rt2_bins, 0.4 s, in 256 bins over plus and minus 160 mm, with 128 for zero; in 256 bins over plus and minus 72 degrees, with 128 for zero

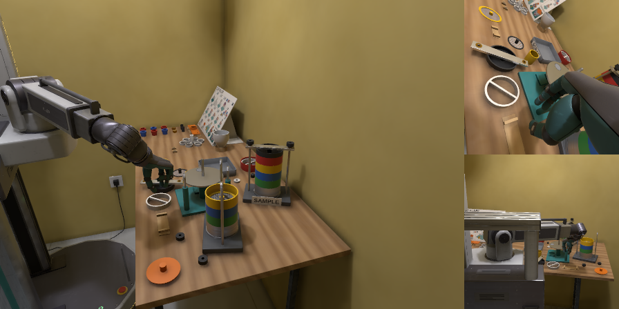R 368 -424 908, 1 -3 -100, 86 50 -1, 27, tips 15 27 122, 24 68 123, 6 69 122, -9 31 77, -18 31 68. Base. Camera 204 -1240 1376, 43 80 -40, 88 -48 0

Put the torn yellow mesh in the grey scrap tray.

0 159 74 162 126 128 106 181 128 128 128 128 128 128 128 128 128 128 128 128 128 128 128 128 128 128
